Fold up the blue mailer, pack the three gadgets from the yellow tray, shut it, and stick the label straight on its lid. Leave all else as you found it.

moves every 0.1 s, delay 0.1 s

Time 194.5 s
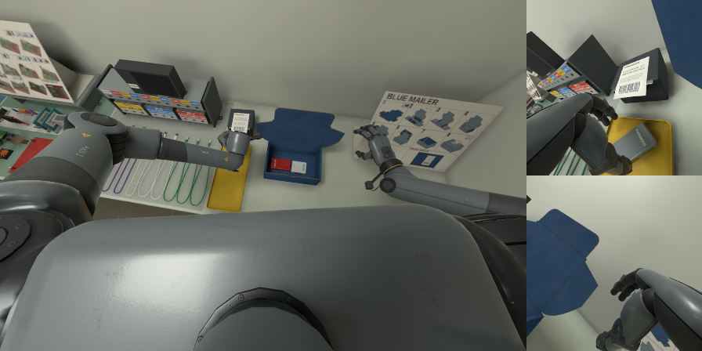C569 R592645343484573566481432571068t517505623i527589625m506589625r484589621e627556246 L466676356497600500558502418066t517494623i527412624m506411624r484412621e415576302 E497569

L501525501t500495500i500504500m500502500
L500515500t500501500i500501500e508506499
L500505499t500501500i500501500m500501500
hold
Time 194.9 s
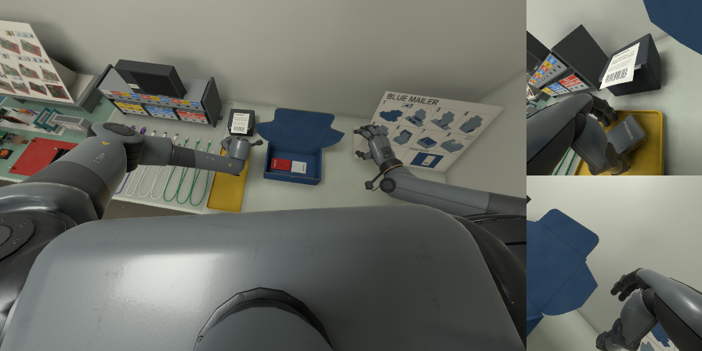C569 R592645344484573566481432571068t517505623i527589625m506589625r484589621e627556247 L467685357497600500557502418060t516491623i527415625m506414624r484414621e420582301 E497569

hold
Lt500499500i500502500m500501500r500501500
Lt500495500i500505500m500505500r500505500
hold
Li500505500m500505500r500505500
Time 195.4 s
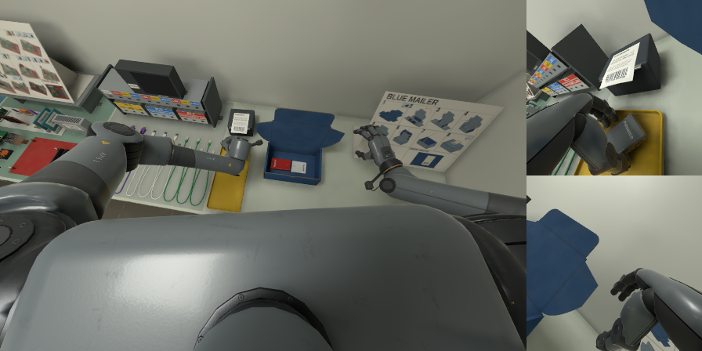C569 R592645344484573566481432570068t517505623i527589625m506589625r484589621e627556247 L467685357497600500557502418056t516490623i527418625m506417624r484417621e420582301 E497569

Lt501495500i500505500m500505500r500505500
Li500505500m500505500r500505500
Li500505500m500505500r500505500
Lt501495500i500505500m500505500r500505500
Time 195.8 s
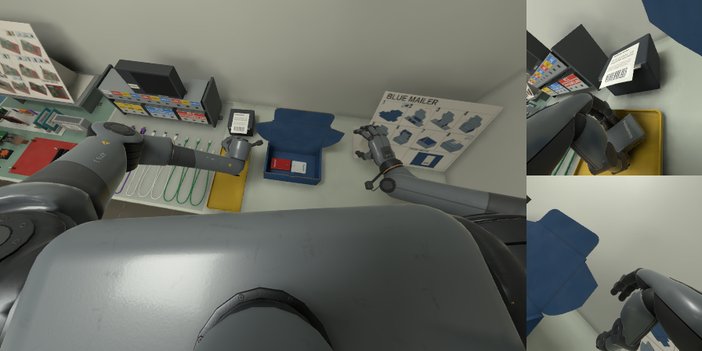C569 R592645344484573566481432570068t517505623i527589625m506589625r484589621e627556247 L467685356497600500557502418048t516488623i526424625m506423624r485423621e420582301 E497569

Lt500495500i500505500m500505500r500506500
Lt500495500i500505500m500505500r501506500
Lt500499500i500499500m500505500r501506500
Lt501493500i500502500m500501500r500502499
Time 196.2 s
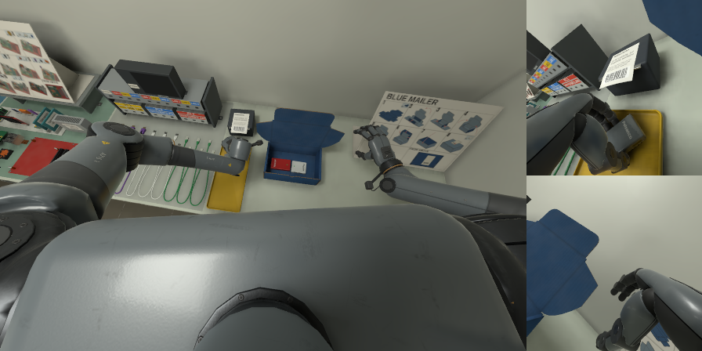C569 R592645344484573566481432570068t517505623i527589625m506589625r484589621e627556247 L467685356497600500557502418043t516488623i526428625m506428625r485429622e420582301 E497569

Lt501485498i500506498m500501499r500502499
Lt502478497i499510498m500503499r500503499
Lr500502499
Lt501479497i499510498m500505499
Li499511498
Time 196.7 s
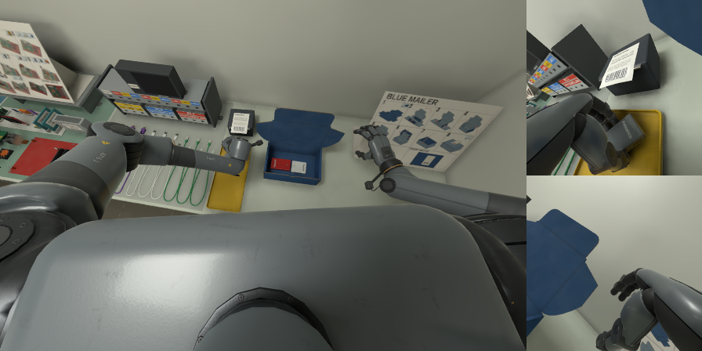C569 R592645344484573566481432570068t517505623i527589625m506589625r484589621e627556247 L467685356497600500557502418041t517486623i526428624m506428624r485429621e420582301 E497569

hold
hold
hold
L499482500
L501463499500502501500
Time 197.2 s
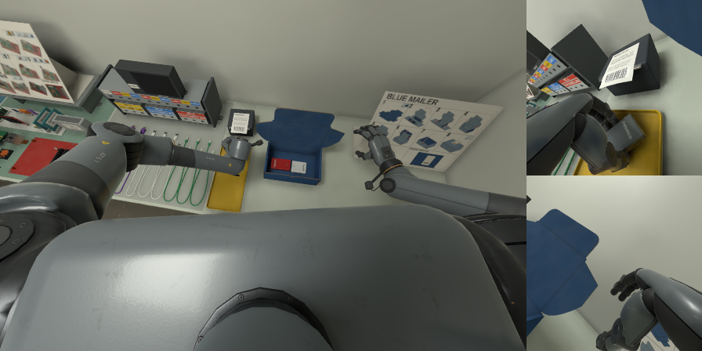C569 R592645344484573566481432570068t517505623i527589625m506589625r484589621e627556247 L467685356497600500557502418041t516486623i526429625m506428624r485429621e420582301 E497569

L509454492500509500500e480472507
L518458482500516500500e482472506
L526466475500522500500e487478504
L532475472500525500500e495485504
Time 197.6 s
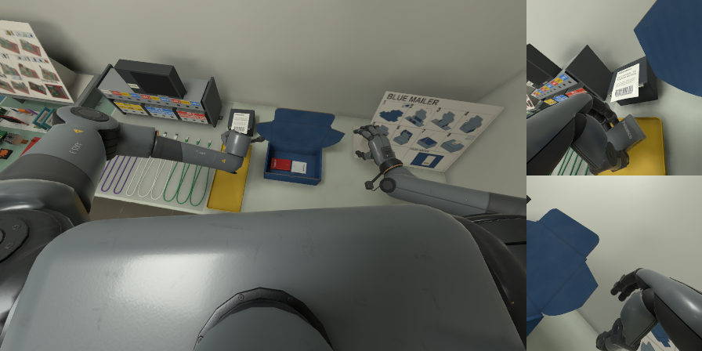C569 R592645343484573566481432571068t517505623i527589625m506589625r484589621e628556246 L471668352497600501546502411041t516486623i526429625m506428625r485429621e412571303 E497569

L540483476500523500500e506492507
L547489482500520500500e518499510
L553495489500515500500e528506511
L555498493499511500500e536509511
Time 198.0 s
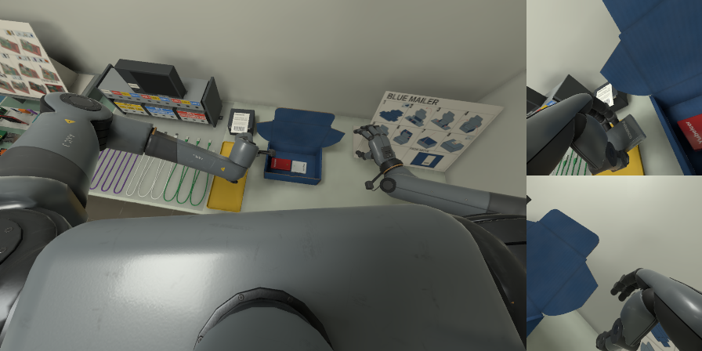C569 R592645344484573566481432570068t517505623i527589625m506589625r484589621e628555247 L487660342497600502514503401041t516486623i526429625m506428625r485429621e414567306 E497569

L555499494499509500500e539509510
L554499495500508499500e539509507
L553499495500508499500e540508505
L553501495500509500500e542508502
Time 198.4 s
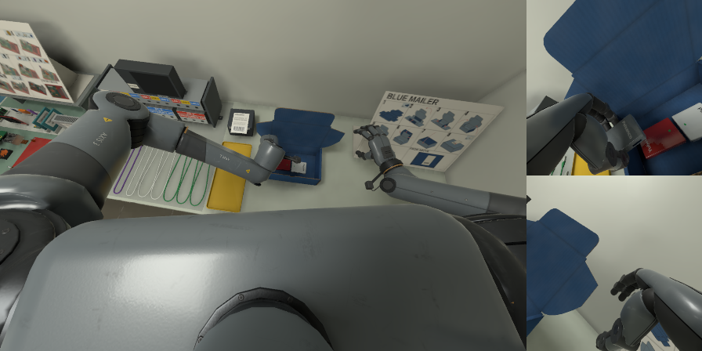C569 R592645343484573566481432571068t517505623i527589625m506589625r484589621e627555246 L511660340497600502499502400041t516486623i526429625m506428625r485429621e430571310 E497569

L548511496500508500500e540512497
L540523497500506499500e537516492
L523537497501504499500e528521487
L507545499e519524484
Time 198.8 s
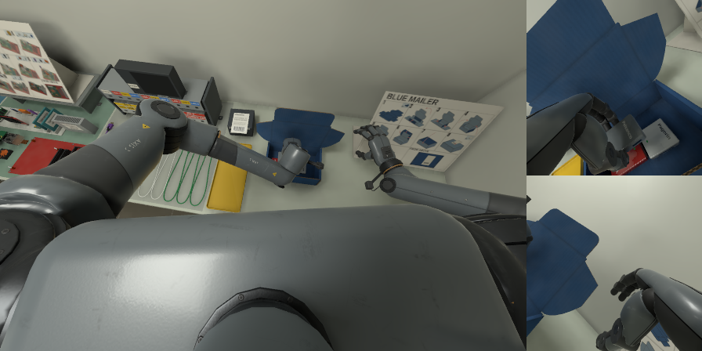C569 R592645343484573566481432571068t517505623i527589625m506589625r484589621e627556246 L531665338497600502488501401041t516486623i526429625m506428625r485429621e448577309 E497569

L498541499e512521485
L497528499
L498515500
hold
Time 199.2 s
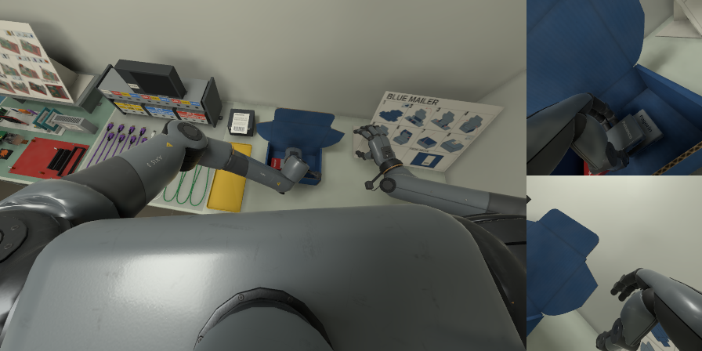C569 R592645343484573566481432571068t517505623i527589625m506589625r484589621e628556246 L534681338498600503486502401041t516486623i526429625m506428625r485429621e455585303 E497569

Lt503479497r500501500
hold
L500500501
hold
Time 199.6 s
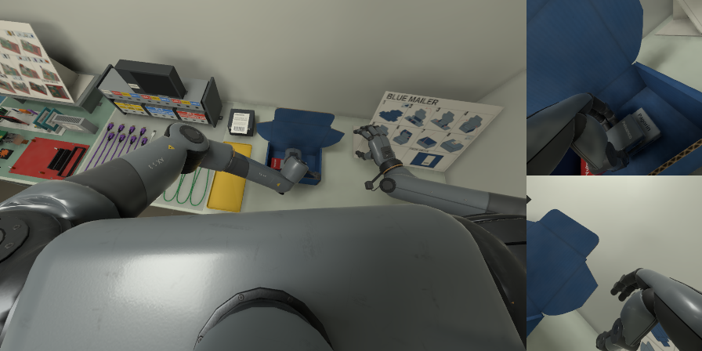C569 R592645344484573566481432571068t517505623i527589625m506589625r484589621e627556247 L534682338498600503486503401041t516486623i526429625m506428625r485428621e455586303 E497569

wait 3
Lt501487499i499507499m500504499
Lt500497500i500502500m500501500r500501500
Lt500501500i500499500m500499500r500499500
Lt500501500i500499500m500498500r500498500
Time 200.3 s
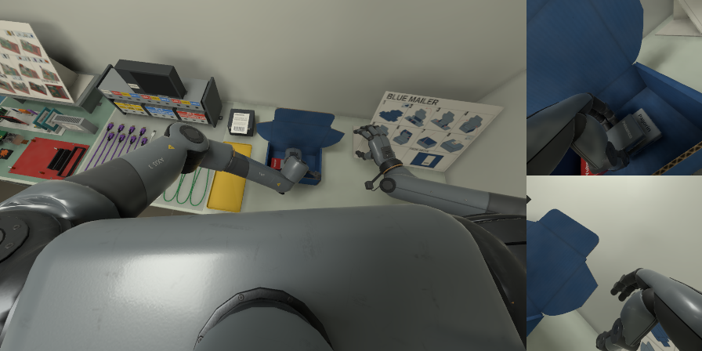C569 R592645343484573566481432571068t517505623i527589625m506589625r484589621e627556246 L534682338498600503486503401043t516487624i526427625m506428625r485428621e455586302 E497569

Lt500502500i500498500m500498500r500497500
Lt500502500i500498500m500497500r500497500
Lt500506500i501490500m500491500r499491500
Lt500510500i501486500m500487500r499487500
Lt500508500m500488500r499488500
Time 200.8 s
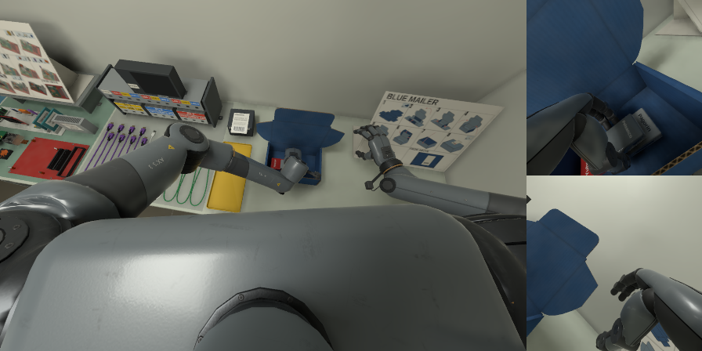C569 R592645343484573566481432571068t517505623i527589625m506589625r484589621e627556246 L534682338498600503486503401058t516493624i527418625m506419625r484419621e455586302 E497569

Lt500503500
hold
hold
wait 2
L500495499
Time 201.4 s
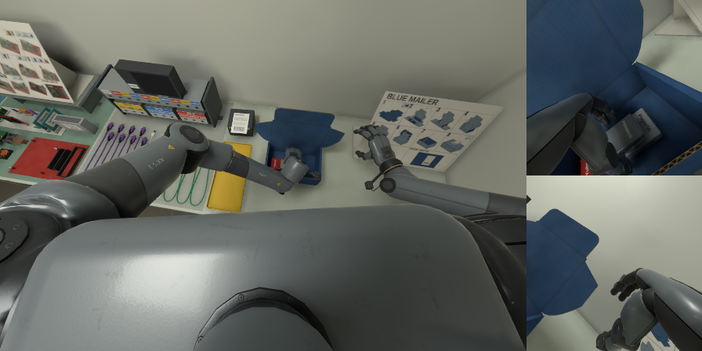C569 R592645343484573566481432571068t517505623i527589625m506589625r484589621e627556246 L534682338498600503486503401068t516496624i527412625m506412625r484412621e455586302 E497569

L499478499
L497462500e485479516
L493454501500503500500e479473519
L487457501501508499500e470472517
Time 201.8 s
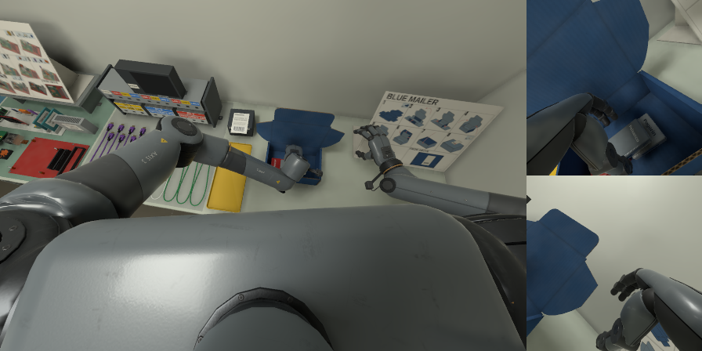C569 R592645343484573566481432571068t517505623i527589625m506589625r484589621e627556246 L533673338498600503486503401068t516496624i527412625m506412625r484412621e451581306 E497569

L474473500503516498500e458474512
L463489499505523496500e449477506
L457497499505526496500e445480499
L456498499505526496500e446482493
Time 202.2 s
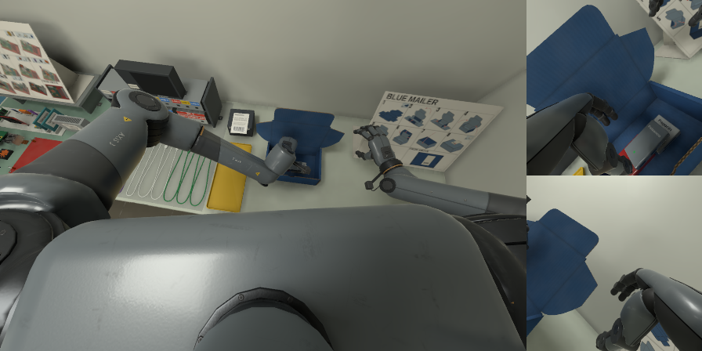C569 R592646343484573566481432570068t517505623i527589625m506589625r484589621e627556246 L523661338502600508465508407068t516496624i527412625m506412625r484412621e434570311 E497569

L457499498505526496500e447487486
L458500498504526496500e447492479
L458500498504526495500e448501470
L459499499505524495500
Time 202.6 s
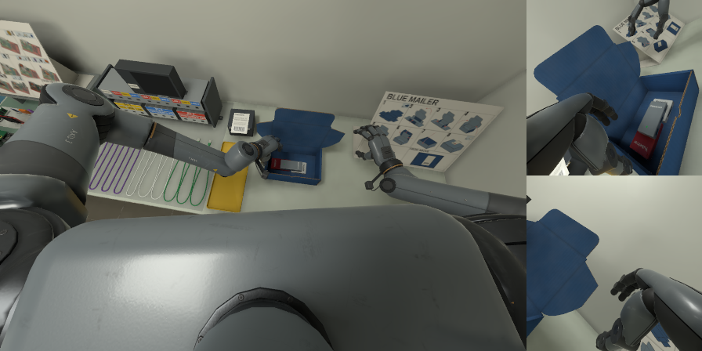C569 R592645343484573566481432571068t517505623i527589625m506589625r484589621e627556246 L506659338513598513433518428068t516496624i527412625m506412625r484412621e412564306 E497569

L463501500504519496500
L467501502504513497500
L469500504504510497500e479544438
R497499512500499500500 L474495511507503494500e490543440
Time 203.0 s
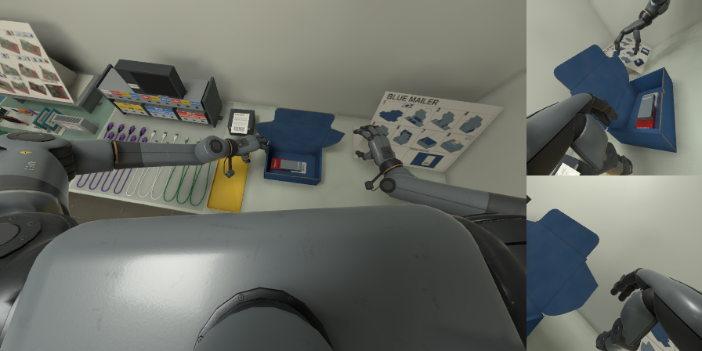C569 R592645343484573566481432571068t517505623i527589625m506589625r484589621e628556246 L492658338523596515417528451068t516496624i527412625m506411625r484412621e394575285 E497569

R492498531500498500500 L479489522510492489500
R489497544500498500500 L483487529511484486500
R488497547500498500500 L485486531511480486500
R491498535500498500500 L488486531510478486500
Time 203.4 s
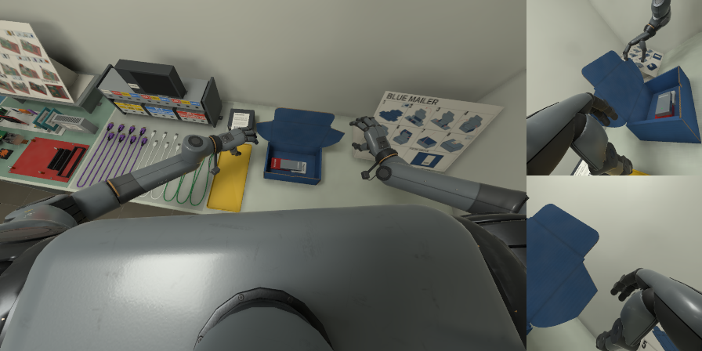C569 R589645355483573566479432570068t517505623i527589625m506589625r484589621e626561250 L483653347534589529426545451068t516496624i527412625m506411625r484412621e393593260 E497569

R496498515 L489486530510478486500
L496487532509480488500
L507489537507484491500
L519491541505490494500
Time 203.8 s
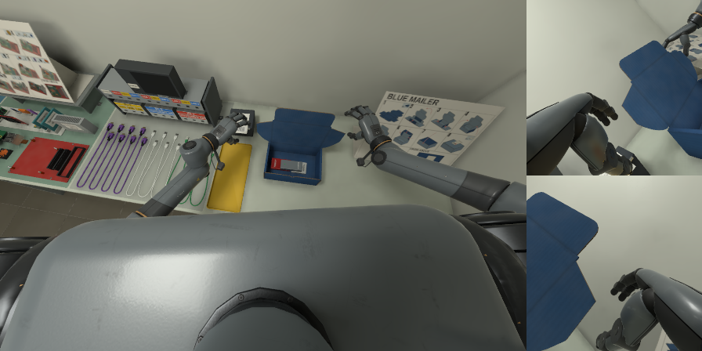C569 R586644364481573566478432570068t517505623i527589625m506589625r484589621e625566254 L478647361538576552453565440068t516496624i527412625m506411625r484412621e413610244 E497569

L526495541
L522497530
L511498513
hold
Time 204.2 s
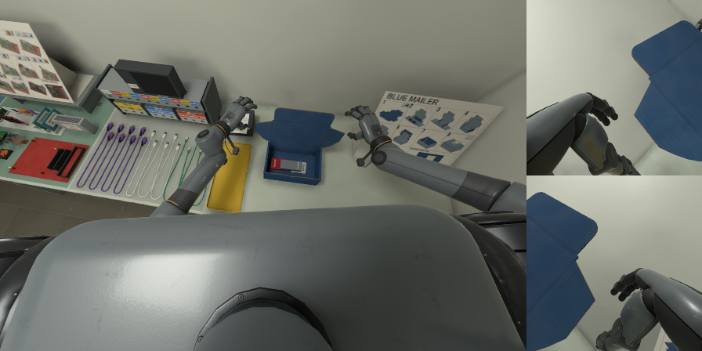C569 R586644363481573566478432570068t517505623i527589625m506589625r484589621e625566253 L486644376538572559462569439068t516496624i527412625m506411625r484412621e427615253 E497569

hold
hold
L501500500
hold
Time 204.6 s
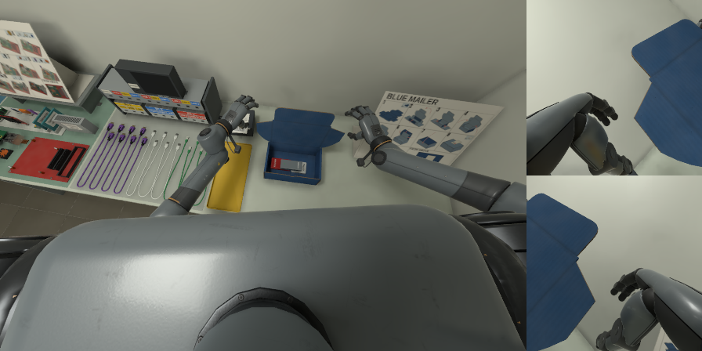C569 R586644364481573566478432569068t517505623i527589625m506589625r484589621e625566254 L487643377537572559462570439068t516496624i527412625m506411625r484412621e428615255 E497569

R501501501
hold
R500500500
hold
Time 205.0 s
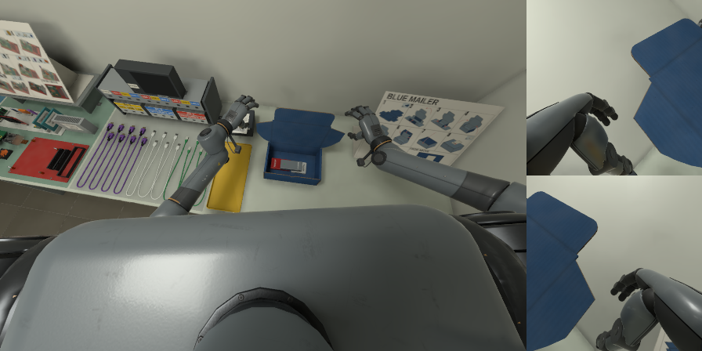C569 R587644364481573566478432570068t517505623i527589625m506589625r484589621e625566253 L487644377537572559462570439068t516496624i527412625m506411625r484412621e428615254 E497569

hold
R489500497502503499500 L511499498503497500500
R479500493504506499500 L521498494505494500500
R479500488503505499500 L520497488503495500500
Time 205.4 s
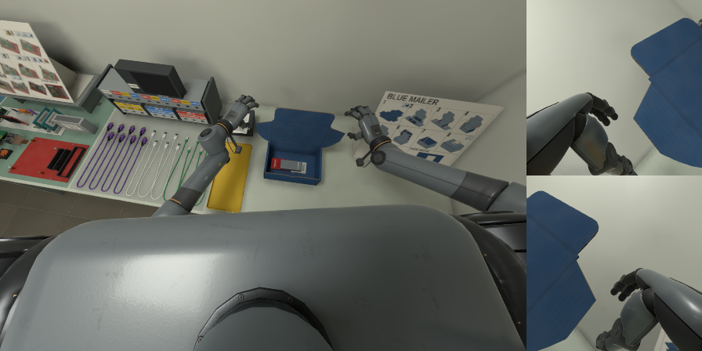C569 R585644363483572567479431569068t517505623i527589625m506589625r484589621e625567253 L489643377537571560463571440068t516496624i527412625m506411625r484412621e432616252 E497569

R484500486 L513498484
R487500485499501500500 L507499482
R489500484498501500500 L504500482499499500500
R489500483496502502500 L503500483495497499500
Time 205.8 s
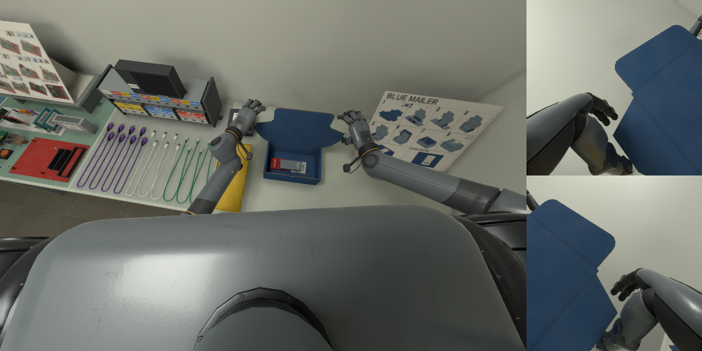C569 R577644358487571570482429568068t516505623i527589625m506589625r484589621e624568251 L495643371534569564465572440068t516496624i527412625m506411625r484412621e440618245 E497569

R489500484493504504500 L506499482492496498500t502499500
R486500486490507506500t505501501 L511499483489494497500
R482500489488508508500 L515499485487492495500t507497501e483497504
R478500494487508510500t510504501 L519500488486491494500t511495501e490497509
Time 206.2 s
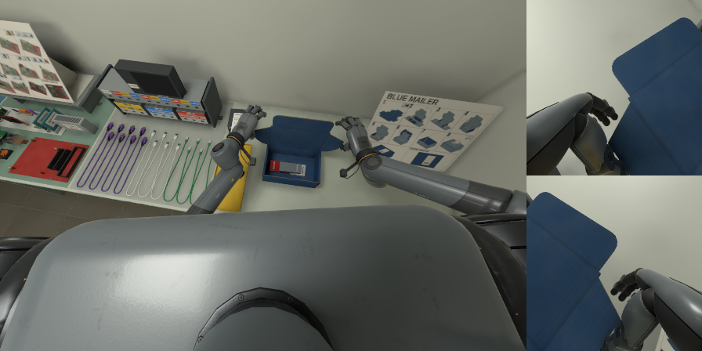C569 R574644351488576563489436576071t510502622i527589625m506589625r484589621e625564250 L496643364530575558470565431071t509499622i527412625m506411625r484412621e434617241 E497569

R480502498488507510500t509505501 L518502493486492494500t510495501
R484501502490502511500 L516501498487498492500
R489500504492498512500 L512501501489503491500t505497501
R494499503496497508500 L506500501494503494500t503497500
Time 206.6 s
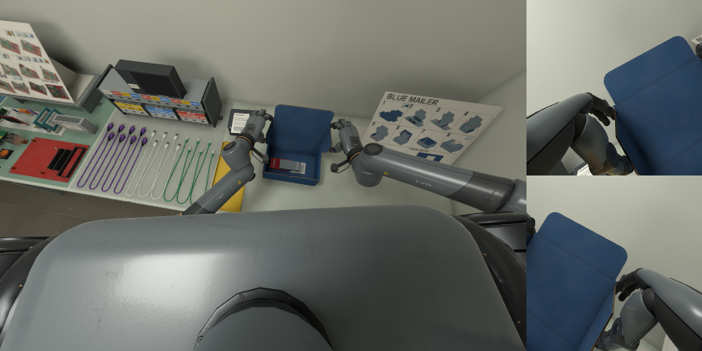C569 R566646349481584551504449586068t519505624i527589625m506589625r484589621e625563254 L503644359533583545482552417067t519495624i527412625m506411625r484412621e429616246 E497569

Rt502502500
R498499500 Lt501498500
Rt501502500 Lt500498500i500499499
Rt500501500 Lt500499500
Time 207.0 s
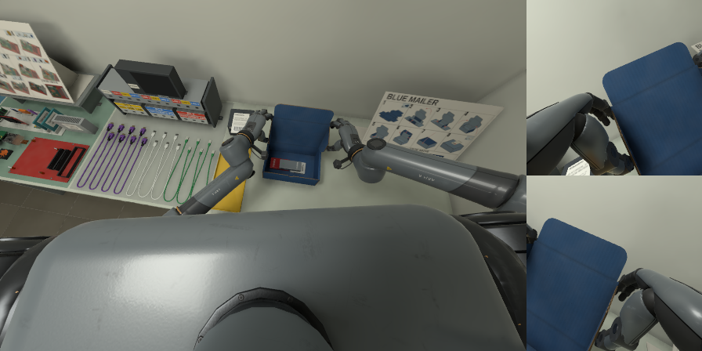C569 R565646350474584547505453588067t519506624i527589625m506589625r484589621e626562255 L505644359539583540482549414066t520494624i527412625m506411625r484412621e427615249 E497569

R497500499500497500500 L503500499500503499500t499499500
R495501498500492501500 L504501497499509498500t499500500
R494502496499487502500t500501500 L504501495499514498500
R494502496499485503500t500501500 L504502495498516498500
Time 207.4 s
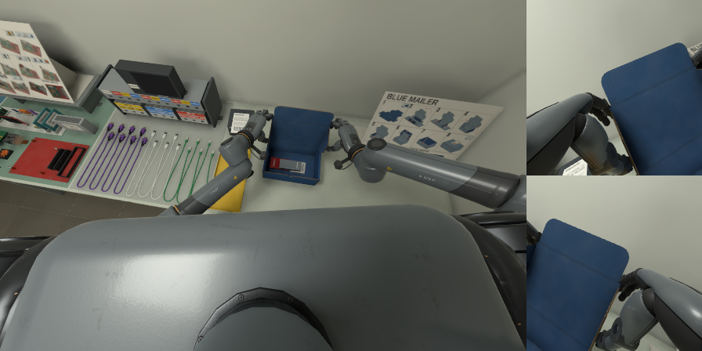C569 R564646349471584545501453588067t518505624i527589625m506589625r484589621e626562255 L506645359542583537478548415067t518494624i527411624m506411625r484412621e423614252 E497569

R493502495499484503500t501500500 L504503494498517498500t501500500
R492503493499483502500t501500500 L505503493498517498500i500501501
R492505492499483500500 L505504491499517500500
R492506491500484497500 L505505489500517503500
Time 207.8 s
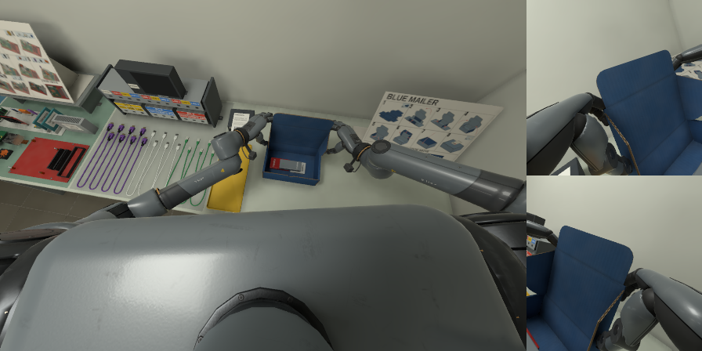C569 R561647347458584535481454587068t517504623i527589625m506589625r484589621e626563251 L508646356552582523459547422068t517496623i527410624m506411625r484412621e410605264 E497569

R492506490500484495500 L504505489501516505500i500501500
R492506490500485495500 L504505489501515505500i500501500
R494505492500489497500t501502500 L503505492501512504500
R498503496500495498500 L501503496t501497501
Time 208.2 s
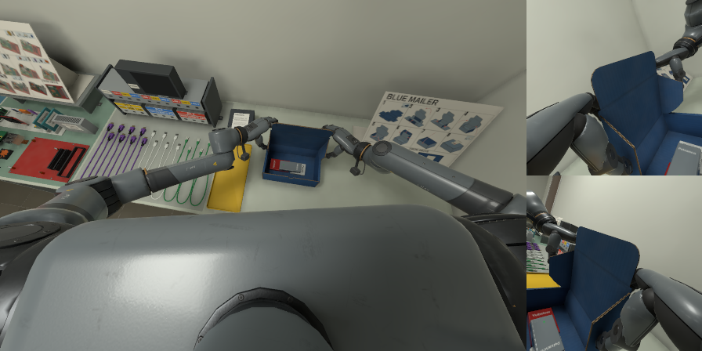C569 R557650342456587524458457580069t517504623i527589625m506589625r484589621e623571245 L510648351551585511439545434068t517496623i527412625m506411625r484412621e403594277 E497569

Ri500499500
R499501500500500500500
Ri500499500 Lt501498500
Ri500501500
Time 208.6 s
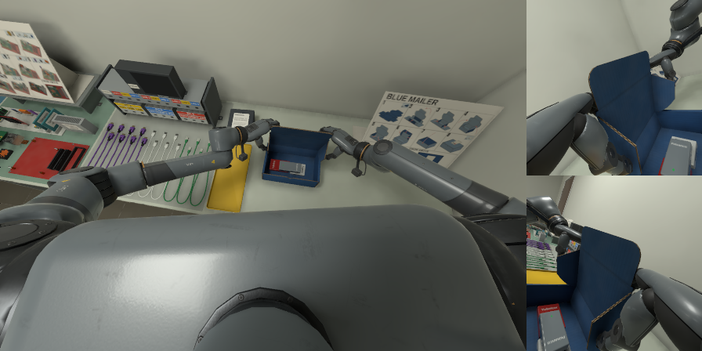C569 R557650341456587522454457578067t517505623i527588625m506589625r484589621e622573244 L510649350550586509435544438067t517495624i527412625m506411625r484412621e403591280 E497569

R499501499i500501500 L501501499t500498500i500501500m500501500r500504500
R497505492502496497500t501501501 L500505492503505502500t500495500i500503500m500502500r500505500
R494511483505492493500 L500510483506510504500t500496500
R493516479506490492500 L499515480507512505500m500502500r500504500
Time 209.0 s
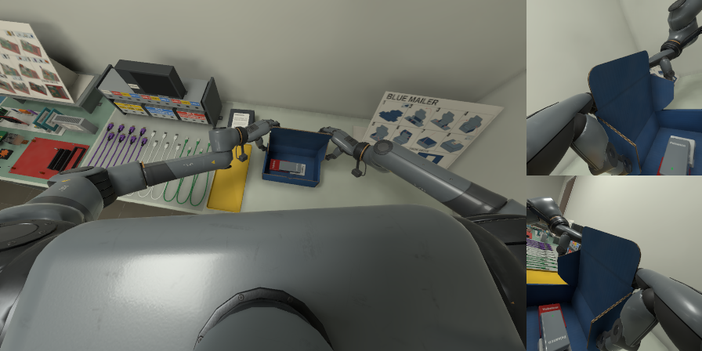C569 R557651340457588521451457576068t517505623i527589625m506589625r484589621e622574243 L510650348549587509433544440065t516494624i527413625m506412625r484414621e402591280 E497569

R494519479505489493500 L499518480507512505500m500502500r500503500
R496521484503490493500t501500500r500499500 L499521483505511506500t501499500r500503500
R497522488500491493500t500504500i500496500m500499500r501494500e500502507 L501522487502509507500t501500500
R497518493496492490500t500506500i500495500m500498500e509485526 L501518492499508511500i500501500
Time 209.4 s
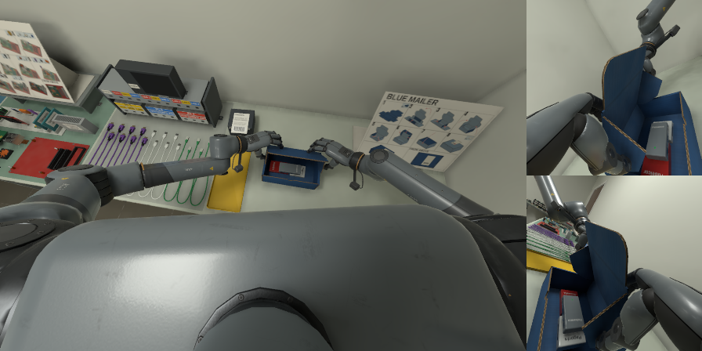C569 R555659332463590522436458564070t517504624i528590625m506589625r484589621e619579239 L509657340544589509421544457063t516493624i527413625m506414625r484418621e402590281 E497569

R499513495493493487500e514472539 L501512495497507514500
R504505497494496489500t500505500i500495501m500497500r500497500 L497505500497504512500t500501500
R508500498496500494500t500504500m500499500r500505500 L493499502498501507500t500503500i500497500m500496500r499492500
R511494499499504502500t500495500i500499501m500502500e503493493 L489492503499497499500
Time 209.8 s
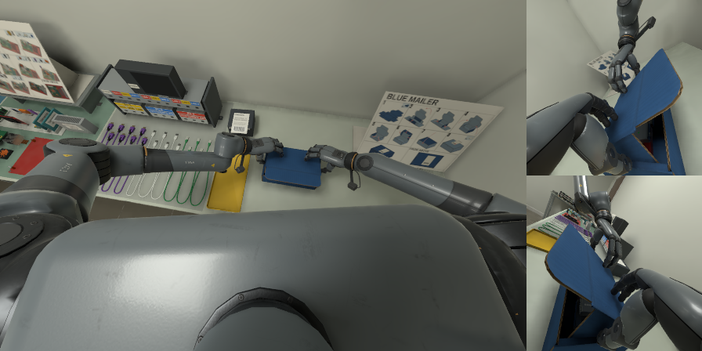C569 R554664329476596512424473559062t517509624i527589625m506587625r484583621e623571249 L508663337529596503411529465062t517493624i527413625m506415625r484419621e405580292 E497569

R514489500503507508500e498507475 L487487504501494491500t500502500i500498500
R517485501505509512500i500502500e492518461 L483486506501491487500
R519484502506509514500i500501499r500501500e486524457 L481485508501490485500
R524484505504510515500e484523463 L478485511499490485500
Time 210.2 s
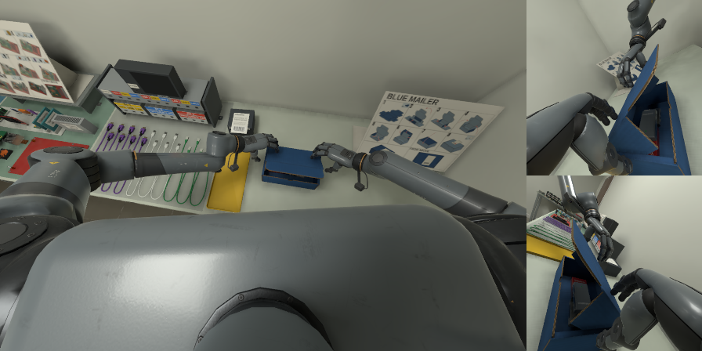C569 R560660329468593517433466565067t517505624i527588625m506588625r484588621e623573241 L503658340538593506417536458068t517495624i527411625m506411625r484412621e399583285 E497569

R529485507500510516500e485519473 L474486514495490486500
R530486507497509515500 L473487516493490486500
R529487507496508515500 L474488515493491487500
R520491504498506511500i500499500 L482491510495494491500
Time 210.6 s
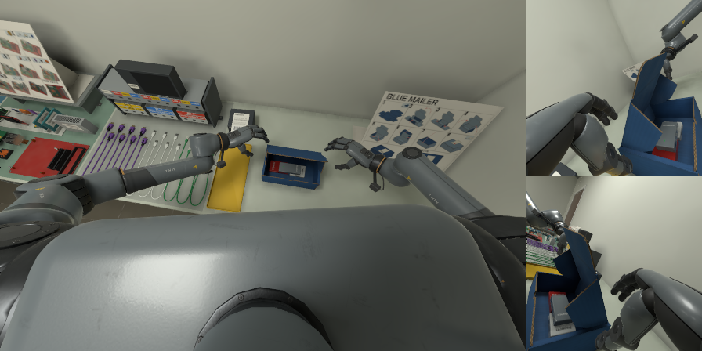C569 R571653332452584524452452573068t517505624i527589624m506589625r484589621e617581229 L493652345555583508434549444068t517495624i527411625m506411625r484411621e394588273 E497569

R509495501 L493496504498497496500
hold
L500500500500500500500
hold
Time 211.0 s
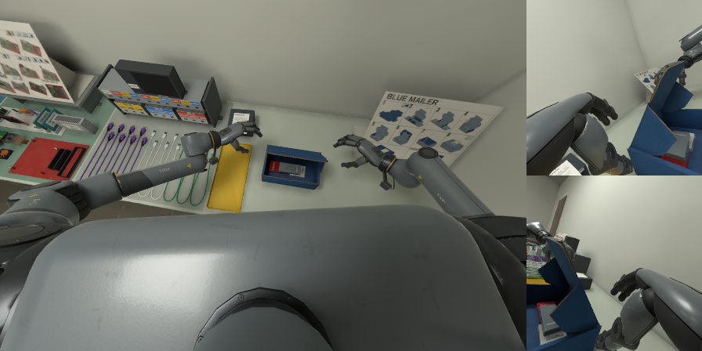C569 R576651333445580525461449576068t517505624i527588624m506589625r484589621e615583227 L489649348562578507441552438068t517495624i527411625m506411625r484411621e393588270 E497569

hold
hold
R499500500
R499499499
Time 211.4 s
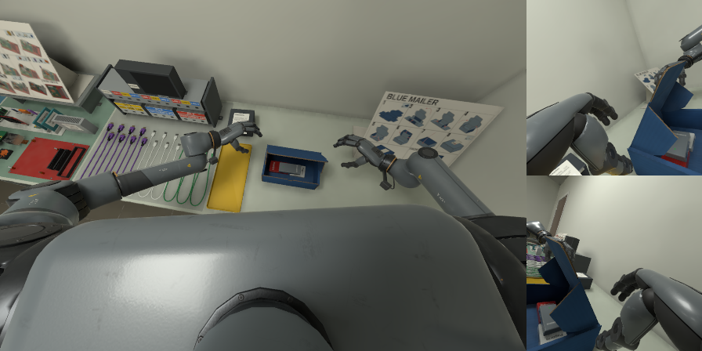C569 R576651333445580525460449577068t517505624i527588624m506589625r484589621e615583227 L489649348562578507441552438068t517495624i527411625m506411625r484411621e393588270 E497569

hold
hold
R499502502499500499500t500499499i500502500m500502500r500502500 L501498499499500501500
R498514515494497495500t500493500i501507501m500507500r499507500 L504490491495497507500t500495500i500505500m500505500r500505500
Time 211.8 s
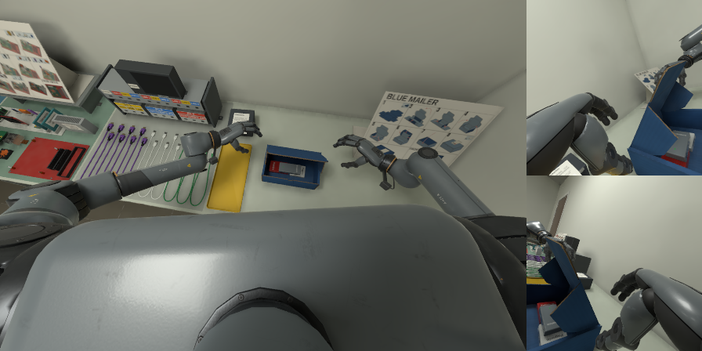C569 R576651333445580525460449577068t517505624i527588624m506589625r484589621e615583227 L489649348562578507441552438068t517495624i527411625m506411625r484411621e393588270 E497569

R498527529489494490500t500488500i501512501m500513500r499513500 L508481483492495515500
R499535537486493486500t500486499i501510500m500514500 L510476479490494519500
R496538538485493485500i501506500r499508500 L511474479488493521500t500496500
R484537529489495488500i500503499r500504500 L510474478487492521500t500499500i500501500
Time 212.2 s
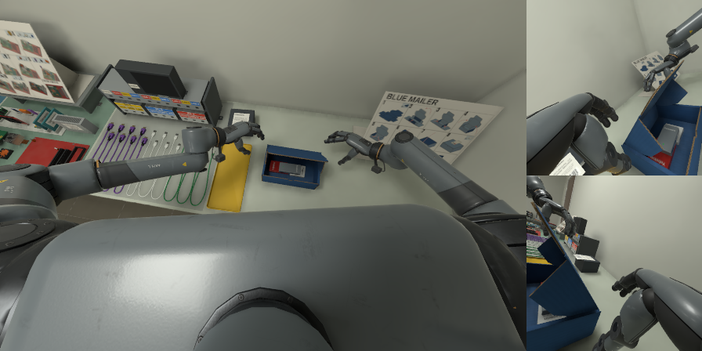C569 R575663344457590506447470579093t517492623i528600625m506602625r483601621e618582245 L492642340543590500437530428059t517491624i527416625m506416625r484416621e387577275 E497569

R470534516493497493500r500503500 L510475477488492521500t500496500i500503500m500502500
R462529502497498496500i500503499e487512521 L518475474489493521500t500501500i500501500m500501500
R464522493e492509509 L528478473490494519500t500501500
R476513485 L539485478493497512500i500499500e538493539
